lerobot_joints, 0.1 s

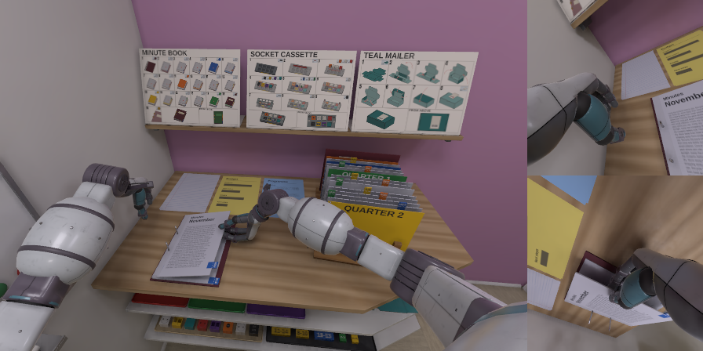R joints 42 40 -39 85 75 -60 143, 766 -183 58, 52 82 -23, -18 -16 -97, 1, tips 21 48 153, 33 68 154, 9 70 154. L joints 60 14 -37 72 25 -69 19, 896 64 157, 6 -2 -100, -98 20 -6, 52, tips 21 -22 153, 30 -94 154, 6 -95 154. Torso joints 555. Base. Head -26 34. Camera 126 -39 735, 75 -36 -56, -44 -90 0
{"right_j1.pos": 42.3, "right_j2.pos": 39.7, "right_j3.pos": -39.3, "right_j4.pos": 85.0, "right_j5.pos": 75.0, "right_j6.pos": -59.6, "right_j7.pos": 143.3, "right_grip.pos": 0, "right_thumb_x.pos": 20.7, "right_thumb_y.pos": 48.1, "right_thumb_z.pos": 153.3, "right_index_x.pos": 33.5, "right_index_y.pos": 68.1, "right_index_z.pos": 154.2, "right_middle_x.pos": 9.2, "right_middle_y.pos": 70.0, "right_middle_z.pos": 154.4, "left_j1.pos": 59.6, "left_j2.pos": 14.2, "left_j3.pos": -36.8, "left_j4.pos": 72.2, "left_j5.pos": 25.1, "left_j6.pos": -69.0, "left_j7.pos": 19.3, "left_grip.pos": 43, "left_thumb_x.pos": 21.4, "left_thumb_y.pos": -22.1, "left_thumb_z.pos": 153.2, "left_index_x.pos": 29.7, "left_index_y.pos": -94.0, "left_index_z.pos": 154.3, "left_middle_x.pos": 5.5, "left_middle_y.pos": -94.5, "left_middle_z.pos": 154.1, "t1.pos": 555.5, "forward.pos": 0.0, "left.pos": 0.0, "turn_left.pos": 0.0, "pan.pos": -25.9, "tilt.pos": 33.9}

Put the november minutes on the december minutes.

{"right_j1.pos": 46.5, "right_j2.pos": 39.5, "right_j3.pos": -43.2, "right_j4.pos": 85.3, "right_j5.pos": 69.5, "right_j6.pos": -66.7, "right_j7.pos": 149.8, "right_grip.pos": 1, "right_thumb_x.pos": 20.8, "right_thumb_y.pos": 47.7, "right_thumb_z.pos": 153.3, "right_index_x.pos": 32.5, "right_index_y.pos": 68.7, "right_index_z.pos": 154.0, "right_middle_x.pos": 9.4, "right_middle_y.pos": 69.5, "right_middle_z.pos": 153.9, "left_j1.pos": 59.6, "left_j2.pos": 14.2, "left_j3.pos": -36.8, "left_j4.pos": 72.2, "left_j5.pos": 25.1, "left_j6.pos": -69.0, "left_j7.pos": 19.3, "left_grip.pos": 44, "left_thumb_x.pos": 21.2, "left_thumb_y.pos": -22.1, "left_thumb_z.pos": 153.1, "left_index_x.pos": 29.6, "left_index_y.pos": -94.0, "left_index_z.pos": 154.3, "left_middle_x.pos": 5.8, "left_middle_y.pos": -94.1, "left_middle_z.pos": 154.5, "t1.pos": 555.6, "forward.pos": 0.0, "left.pos": 0.0, "turn_left.pos": 0.0, "pan.pos": -25.9, "tilt.pos": 34.0}
